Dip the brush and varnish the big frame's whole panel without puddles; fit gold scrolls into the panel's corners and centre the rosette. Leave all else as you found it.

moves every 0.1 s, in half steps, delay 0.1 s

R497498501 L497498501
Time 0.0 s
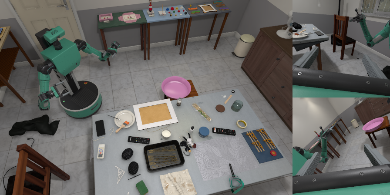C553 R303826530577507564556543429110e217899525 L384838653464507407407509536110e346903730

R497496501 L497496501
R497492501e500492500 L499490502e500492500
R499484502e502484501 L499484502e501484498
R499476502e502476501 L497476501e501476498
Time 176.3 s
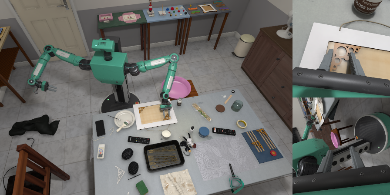C553 R269843535588547497453588501042e250790620 L547884478513572432402500481040e563792588

L502502501
L502498501
L503498499
L501498496500500500510
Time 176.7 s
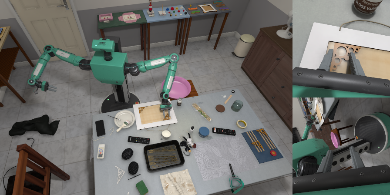C553 R269843535588547497453588501042e250790620 L547884478513572432402500481040e563792588

L501498498500500500506
hold
hold
L501498503501500498500
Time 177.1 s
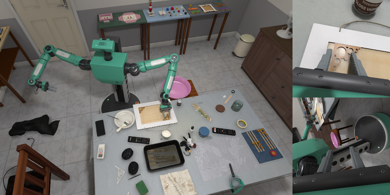C553 R269843535588547497453588501042e250790620 L547884478513573432402500481046e563792587

L496494511508498490500
L494490519517498482500
L496490518524498485500
L499496510529496495500
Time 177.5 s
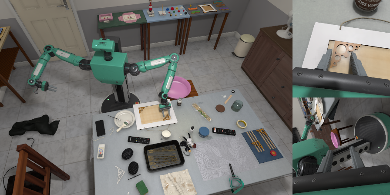C553 R269843535588547497453588501042e250790620 L546883480521578440403511480046e563789585

L501502504535496503500
L499504502536496506500
L500502500535496508500
L500502500535496508500
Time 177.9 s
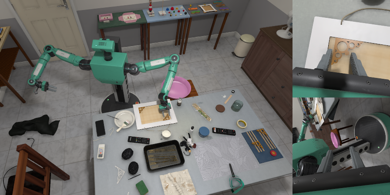C553 R269843535588547497453588501042e250790620 L546883480519591462403512480046e564788577

L501502503535496508500
L499504502535496508500
L499502502533494507500
L501502503532496507500
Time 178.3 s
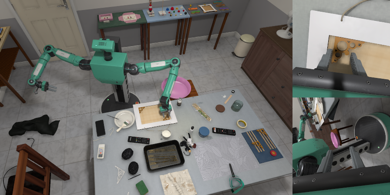C553 R269843535588547497453588501042e250790620 L546884480515598487403512480046e565793568

L510500501524498504500
L519500500514498503500
L523500500510498501500
L525500500508498501500
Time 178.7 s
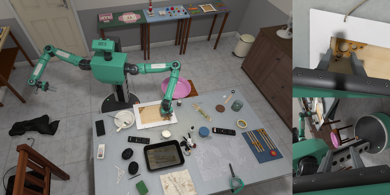C553 R269843535588547497453588501042e250790620 L550884480512599500403512480046e566797564

L518500498
L511498498502500501500
L502496501
L494494504
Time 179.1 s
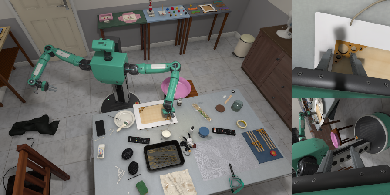C553 R269843535588547497453588501042e250790620 L552884480512599503403512480046e566797563

hold
hold
hold
L499486502
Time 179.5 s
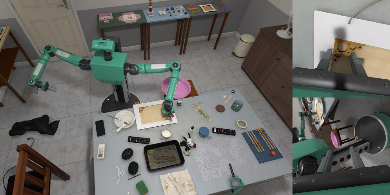C553 R269843535588547497453588501042e250790620 L551884480512599503403512480046e566797563

L502468501498500499500
L514436496494502500500
L529410491487502502500
L539396484482502502500
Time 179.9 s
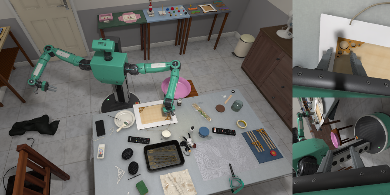C553 R269843535588547497453588501042e250790620 L554872479512599498403511481046e565793568

L547404480481504500500
L565430471481504500500
L584460463480504502500
L600482456480504502500
